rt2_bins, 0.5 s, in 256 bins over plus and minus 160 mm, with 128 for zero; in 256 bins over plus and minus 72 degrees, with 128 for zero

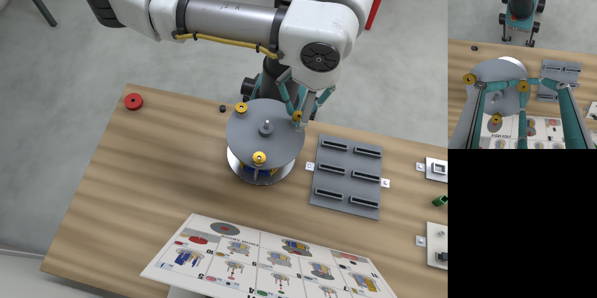R 414 93 160, 0 0 -100, 31 95 0, 22, tips 0 -15 199, 16 9 199, -16 10 199. Camera 782 75 738, -37 -17 -91, -35 94 -3

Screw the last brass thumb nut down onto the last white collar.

0 128 128 123 128 128 128 245 128 128 128 127 129 128 128 128 128
